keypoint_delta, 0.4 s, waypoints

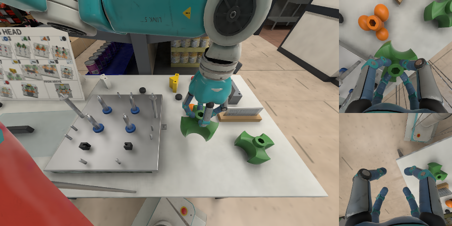R 447 197 17, -1 100 0, -37 0 93, 54, tips 0 -34 123, 33 0 123, 0 34 123, -34 0 123. L 85 239 194, 0 100 -1, 100 -1 -9, 26, tips 0 20 121, 21 0 122, 0 -20 122, -22 0 122. Base. Head 30 50. Camera 1212, 0 77 64, 100 0 0

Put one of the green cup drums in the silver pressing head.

R500500500498500504501500496i500500500m500500499r500500500 L418478638485500505515500497t500487493i477500487m500521488r522500488 B500500500 E499500
